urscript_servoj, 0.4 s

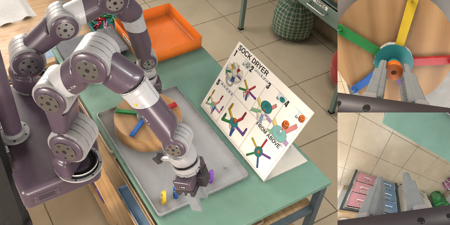R joints 46 -7 37 115 0 19 6, 297 -434 1150, 20 -21 -96, 78 63 2, 33. L joints -12 50 6 111 -1 14 -91, 423 110 971, 0 1 -100, 97 -25 -1, 27. Torso joints 862. Base. Camera -159 -1072 2247, 35 62 -71, 87 -49 1
servoj([0.8034, -0.1227, 0.6375, 1.9999, -0.0056, 0.3368, 0.0994]) # right
rq_move(166) # right
servoj([-0.2168, 0.8725, 0.0971, 1.9286, -0.0196, 0.2480, -1.5862]) # left
rq_move(182) # left
set_torso([0.862])
set_base([0.000, 0.000, 0.0000])

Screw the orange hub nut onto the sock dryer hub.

servoj([-0.2137, 0.8637, 0.1177, 1.9162, -0.0001, 0.2525, -2.4461]) # left
rq_move(254) # left
set_base([0.000, 0.000, 0.0001])
